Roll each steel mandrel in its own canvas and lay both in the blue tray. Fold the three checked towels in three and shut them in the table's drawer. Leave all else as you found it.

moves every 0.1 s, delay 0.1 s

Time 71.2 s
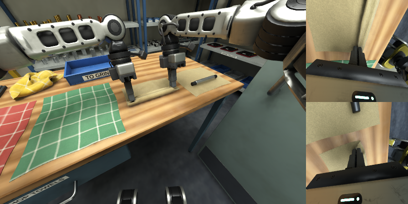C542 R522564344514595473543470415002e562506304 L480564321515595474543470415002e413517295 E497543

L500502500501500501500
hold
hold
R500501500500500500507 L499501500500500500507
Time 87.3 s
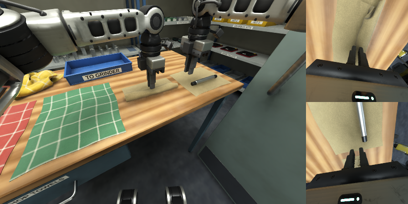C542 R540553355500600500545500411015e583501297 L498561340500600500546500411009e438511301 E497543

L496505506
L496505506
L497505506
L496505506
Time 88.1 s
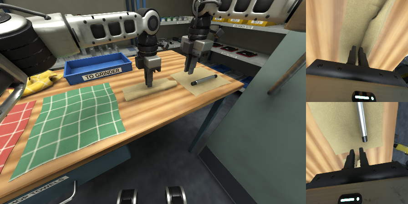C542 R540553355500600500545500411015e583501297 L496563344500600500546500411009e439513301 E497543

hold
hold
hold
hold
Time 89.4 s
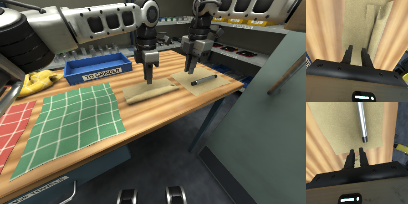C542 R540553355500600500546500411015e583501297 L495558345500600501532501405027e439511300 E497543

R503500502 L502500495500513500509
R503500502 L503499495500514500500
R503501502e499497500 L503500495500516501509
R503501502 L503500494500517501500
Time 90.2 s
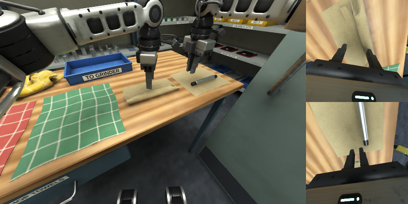C542 R543553357500600500546500411015e582501297 L498558340499600500486500401061e438511300 E497543

R503500503 L504499493500517500506
R503500503 L504500493500517500500
R504500503 L504500493500517500504
R504500503 L503500493500516500500
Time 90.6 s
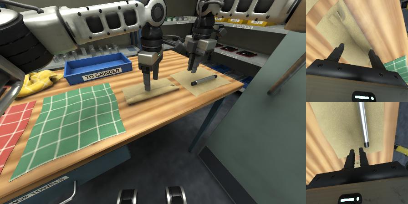C542 R544553358500600500546500411015e583501297 L499557337500600501461500408075e438511300 E497543

R504500503 L503500493500515500500
R503500502 L503500494500514500500
R503500502 L503500495500514500500
R503500502 L503501495500513500500e501498500
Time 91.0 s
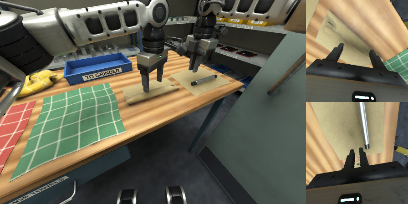C542 R546553359500600500546500411015e583502297 L501557334500600501441500419079e438512300 E497543

R503500502 L504502494500513500500
R502500502 L504503494500513500500
R502500502 L503505494499513500500
R502500501 L502505496500510500500
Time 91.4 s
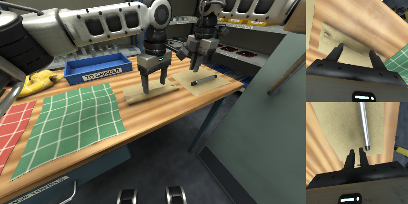C542 R547553360500600500545500411015e582502298 L502558331500600501425500434079e438513301 E497543

L501505497500506500500
R501500500 L501505499500503500500
R501500501 L500505500
L500503500
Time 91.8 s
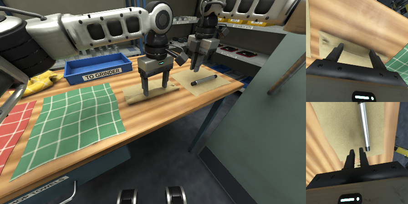C542 R548553361500600500546500411015e583502298 L503560330500600501419500441079e438514301 E497543

hold
hold
L500502500
L500504500
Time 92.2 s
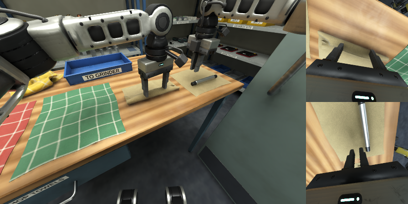C542 R548553361500600500545500411015e583502298 L503561330500600501419500441079e437514301 E497543

L500505500
L500505500
hold
L500505500
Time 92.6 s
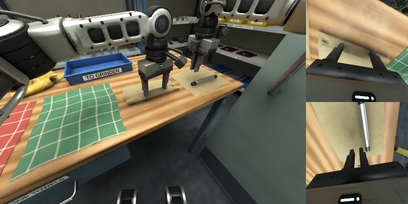C542 R548553361500600500546500411015e583502298 L503562331501600501419501441079e437515301 E497543

L499505501
L498505503
L497505504
L497505504
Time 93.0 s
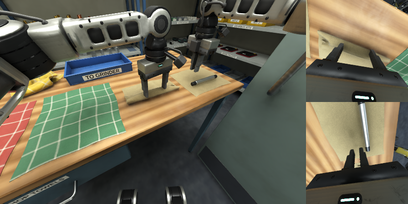C542 R548553361500600500546500411015e583502298 L502562332501600502419502441079e437515301 E497543

L497505505
L497504505
L497504505
L497505505
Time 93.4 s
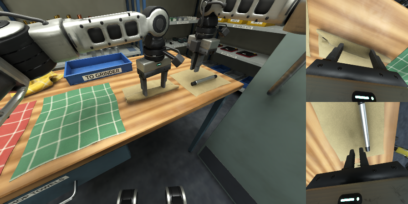C542 R548553361500600500546500411015e583502298 L502562333501600501419502441079e437515301 E497543

L496505505
L496505504
L495504505500500500500
L496503505502500497500
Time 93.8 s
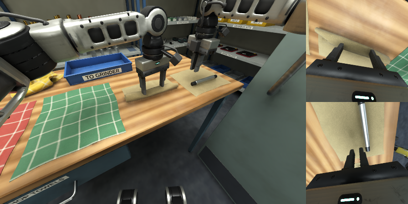C542 R548553361500600500545500411015e582502298 L500562335501600501419501441079e436515301 E497543

L497503505504502495500
L497504504503505496500
L498505503501509498500
L500505502500512499500
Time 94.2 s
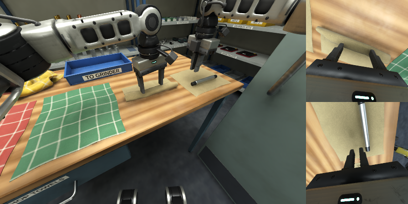C542 R548553361500600500546500411015e583502298 L499561337506600505417507445079e433516301 E497543

L500505501500513499500
L499505502500513499500
L499505502500512500500
L499506503500511500500
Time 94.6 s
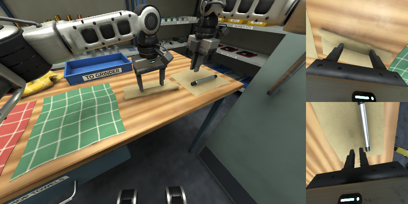C542 R548553361500600500545500411015e583502298 L499561337506600503408507461079e433517301 E497543

L498506504499508502500
L498507505499504505500
L498505506498501507500
L498503507498500507500
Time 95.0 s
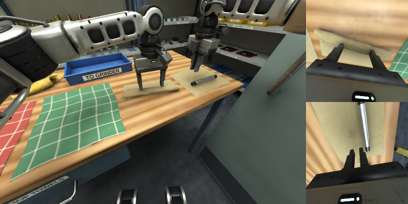C542 R548553361500600500545500411015e582502298 L499561338500600501405500469079e436517302 E497543

L498502506498498506500
L498503503499495504500
L498503501499492502500
L498504501499489501500
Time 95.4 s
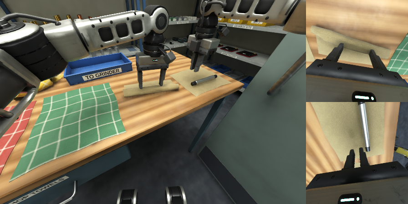C542 R548553361500600500546500411015e582502298 L498561340493600498407493464079e442516302 E497543

L499502501500488501500
L500502500500487501500
L500503501501488500500
L499504501501490499500
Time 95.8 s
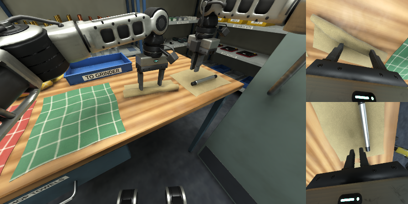C542 R548553361500600500546500411015e583502298 L498562340493600496415492448079e443516302 E497543

L498505502502493497500
L498506504503497494500
L497506505505500492500
L496505506505500492500
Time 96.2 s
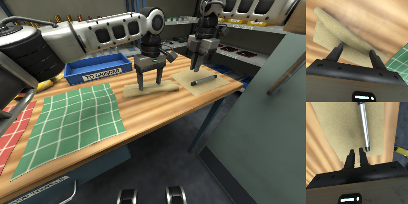C542 R548553361500600500546500411015e582502298 L497562342499600500419499441079e438517302 E497543

L496505506504502493500
L497505506503506495500
L498506504502509497500
L500506503502512498500
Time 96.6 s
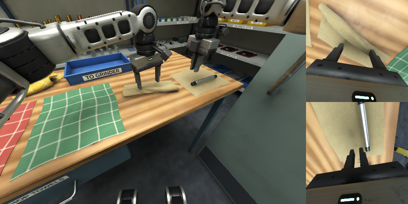C542 R548553361500600500546500411015e583502298 L496561343505600504417506445079e435518302 E497543

L500506502501511498500
hold
L499506501
hold
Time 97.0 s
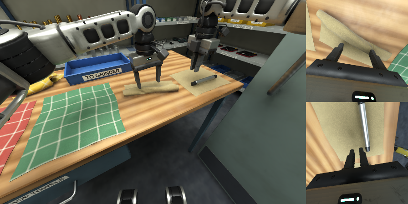C542 R548553361500600500545500411015e582502298 L496561343506600504411507454079e434518302 E497543

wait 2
L499505502
L499505503
L500505503
L500505503
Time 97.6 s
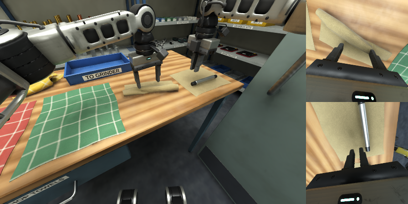C542 R548553361500600500546500411015e583502298 L496561344506600504411507454079e434518301 E497543

L500505504
L500504504
L499504504
L499505504
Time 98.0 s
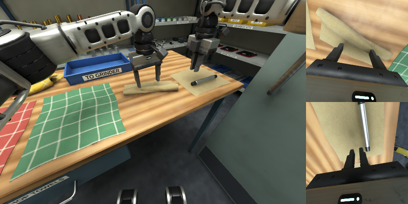C542 R548553361500600500546500411015e582502298 L496561345506600504411507454079e435518302 E497543

hold
L500505502
hold
hold
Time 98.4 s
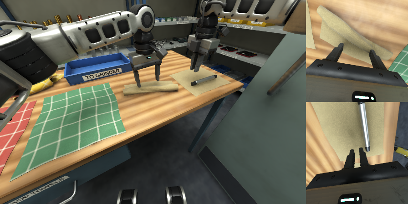C542 R548553361500600500546500411015e582502298 L495561346506600503411507454079e435518302 E497543

L500504502
hold
L500503502
L500502501
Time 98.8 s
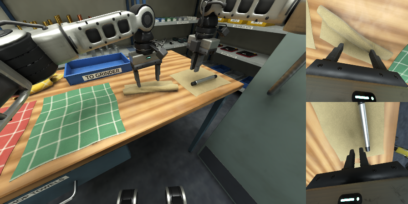C542 R548553361500600500546500411015e582502298 L495561346506600503411507454079e435518302 E497543

L500502501
L500501501
hold
L500500501
L500499501
L500497501
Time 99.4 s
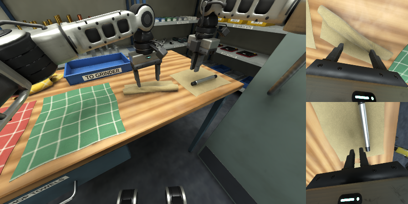C542 R548553361500600500545500411015e583502298 L495560346506600503411507454079e435518302 E497543

L500496500
L500495500
L500495500
L500496500
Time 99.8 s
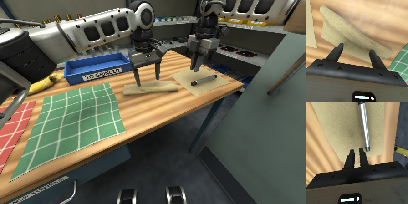C542 R548553361500600500545500411015e583502298 L495559346507600504411508454079e435518301 E497543

hold
L500499500
hold
hold
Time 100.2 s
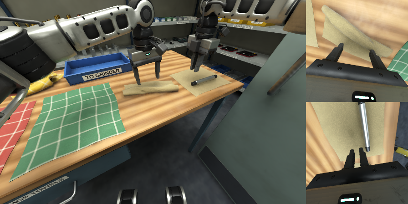C542 R548553361500600500546500411015e583502298 L495558346507600504411508455079e435517301 E497543

L501500495500500501491
L503501490499500503471
L504501486498500504500
L505501483498500504490
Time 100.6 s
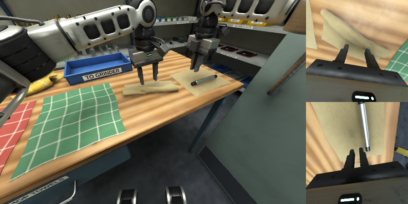C542 R548553361500600500546500411015e582502298 L496558342504600503411504454050e436517301 E497543

L504501483498500503500
L504501486498500502500
L503502492
L501504496
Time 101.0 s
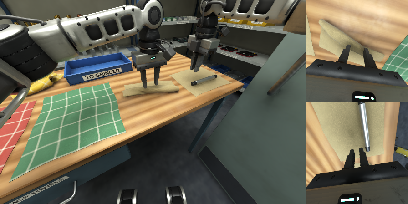C542 R548553361500600500546500411015e583502298 L498558337500600500411500454040e436516301 E497543

L500505498
L500505499
L500505499500500501500
hold
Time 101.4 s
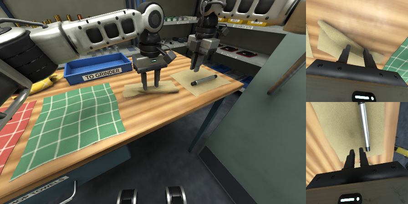C542 R548553361500600500546500411015e582502298 L498560336500600500411500454040e436517301 E497543

L500502500500500500500
hold
hold
hold
hold
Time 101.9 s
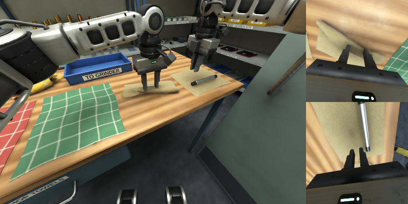C542 R548553361500600500546500411015e583502298 L498561336500600500411500454040e436518302 E497543

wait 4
L500502500
L500504500
L500505500
L500506500
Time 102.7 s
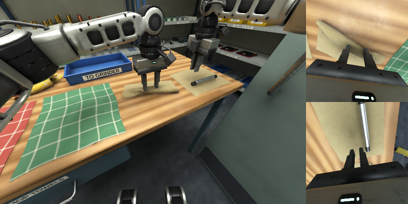C542 R548553361500600500546500411015e583502298 L498561336500600500411500454040e436518302 E497543

hold
hold
L499506502
L499506504
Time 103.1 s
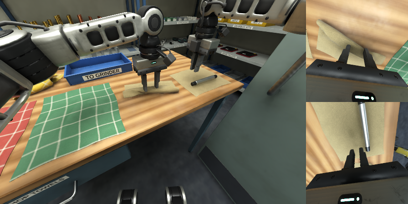C542 R548553361500600500546500411015e583502298 L498561336501600501411501454040e436518302 E497543

L499505506
L498505507
L498505507
L498505507
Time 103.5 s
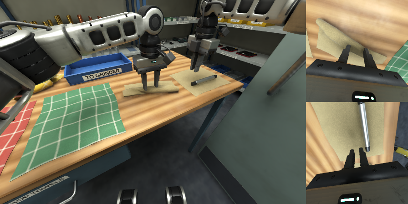C542 R548553361500600500546500411015e582502298 L498561338500600500411500454040e437518302 E497543

L499505508
L499505507
L498504506
L498504506
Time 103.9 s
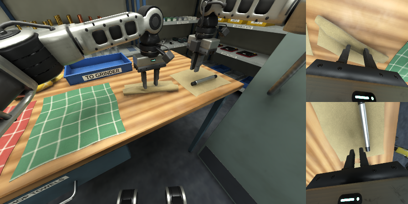C542 R548553361500600500545500411015e582502298 L497561341499600500411500454040e438518302 E497543

L499505508
L499505508
L499506507
L498505507
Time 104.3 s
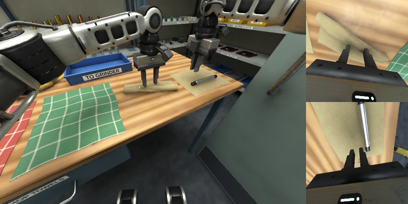C542 R548553361500600500545500411015e582502298 L497561344500600500411500454040e440519302 E497543

L498505507
L499505507
L499505507
L499505508
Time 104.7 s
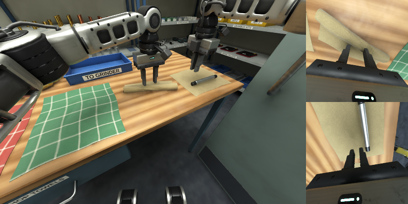C542 R548553361500600500546500411015e583502298 L497561347500600500411500454040e441519302 E497543

L498506508
L498506507
hold
L499505502
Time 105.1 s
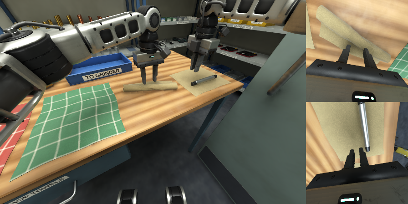C542 R548553361500600500546500411015e582502298 L496561350500600500411500454040e443519302 E497543

hold
hold
hold
L500504500
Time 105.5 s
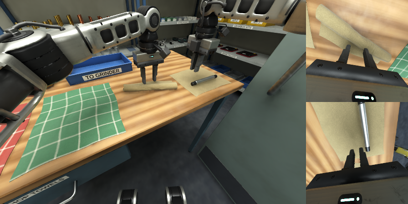C542 R548553361500600500546500411015e583502298 L496561350500600500411500454040e443519302 E497543

L500503500
L500502500
L500501500
L500500500
L500499500
L500496500
L500494500
L500493500
